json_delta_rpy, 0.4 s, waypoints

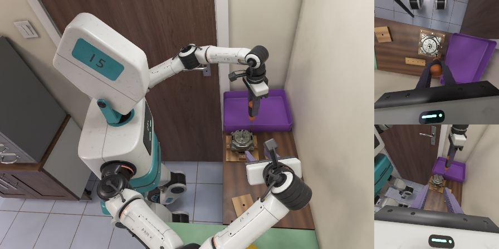R 505 -183 324, -1 77 -63, 100 0 0, 50. L 568 89 231, 1 0 -100, -15 99 0, 30. Base. Camera 347 -581 970, -6 66 -75, 99 -8 -15

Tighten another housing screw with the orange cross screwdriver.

{"right": {"position": {"x": 0.4, "y": -0.2, "z": -0.4}, "rotation": {"roll": 0.0, "pitch": 0.1, "yaw": 0.0}}, "left": {"position": {"x": -0.2, "y": 0.5, "z": 6.5}, "rotation": {"roll": 0.1, "pitch": 0.5, "yaw": 30.2}, "grip": 0.00}, "base": {"forward": -0.2, "left": 0.0, "turn_left": 0.0}}
